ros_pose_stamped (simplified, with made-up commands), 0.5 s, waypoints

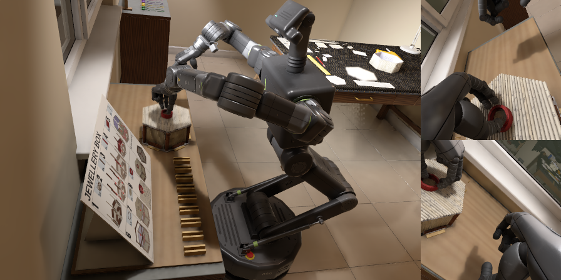R 411 -256 177, 0 0 -100, 100 9 0, 26, tips 16 18 107, 16 75 108, 6 44 74, -10 40 66, -22 39 59. L 492 -74 138, 1 -3 -100, -35 93 -3, 22, tips 15 -28 125, 24 -65 126, 6 -65 125, -10 -40 66, -21 -39 60. Base. Camera 585 923 775, -22 -76 -61, -98 17 14
right_pose: {position: {x: 0.4113, y: -0.2561, z: 0.1773}, orientation: {x: -0.674, y: -0.739, z: -0.001, w: 0.001}}
right_gripper: {position: 0.0260}
right_thumb: {thumb_x: 0.0162, thumb_y: 0.0184, thumb_z: 0.1068}
right_index: {index_x: 0.0164, index_y: 0.0749, index_z: 0.1081}
right_middle: {middle_x: 0.0060, middle_y: 0.0438, middle_z: 0.0740}
right_ring: {ring_x: -0.0098, ring_y: 0.0401, ring_z: 0.0657}
right_little: {little_x: -0.0217, little_y: 0.0389, little_z: 0.0590}
left_pose: {position: {x: 0.4922, y: -0.0737, z: 0.1382}, orientation: {x: -0.180, y: 0.984, z: -0.016, w: 0.004}}
left_gripper: {position: 0.0220}
left_thumb: {thumb_x: 0.0150, thumb_y: -0.0278, thumb_z: 0.1247}
left_index: {index_x: 0.0240, index_y: -0.0651, index_z: 0.1256}
left_middle: {middle_x: 0.0063, middle_y: -0.0646, middle_z: 0.1253}
left_ring: {ring_x: -0.0097, ring_y: -0.0403, ring_z: 0.0663}
left_little: {little_x: -0.0215, little_y: -0.0387, little_z: 0.0597}
base: {forward: 0.0000, left: 0.0000, turn_left: 0.000}

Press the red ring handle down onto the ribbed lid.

right_pose: {position: {x: 0.4116, y: -0.2560, z: 0.1770}, orientation: {x: -0.674, y: -0.739, z: -0.001, w: 0.002}}
right_gripper: {position: 0.0262}
right_thumb: {thumb_x: 0.0161, thumb_y: 0.0183, thumb_z: 0.1068}
right_index: {index_x: 0.0164, index_y: 0.0750, index_z: 0.1081}
right_middle: {middle_x: 0.0060, middle_y: 0.0434, middle_z: 0.0737}
right_ring: {ring_x: -0.0099, ring_y: 0.0409, ring_z: 0.0651}
right_little: {little_x: -0.0215, little_y: 0.0389, little_z: 0.0592}
left_pose: {position: {x: 0.4873, y: -0.0603, z: 0.1583}, orientation: {x: -0.179, y: 0.984, z: -0.014, w: 0.004}}
left_gripper: {position: 0.0286}
left_thumb: {thumb_x: 0.0140, thumb_y: -0.0209, thumb_z: 0.1257}
left_index: {index_x: 0.0240, index_y: -0.0654, index_z: 0.1256}
left_middle: {middle_x: 0.0062, middle_y: -0.0649, middle_z: 0.1255}
left_ring: {ring_x: -0.0097, ring_y: -0.0403, ring_z: 0.0665}
left_little: {little_x: -0.0213, little_y: -0.0389, little_z: 0.0603}
base: {forward: 0.0000, left: 0.0001, turn_left: 0.000}
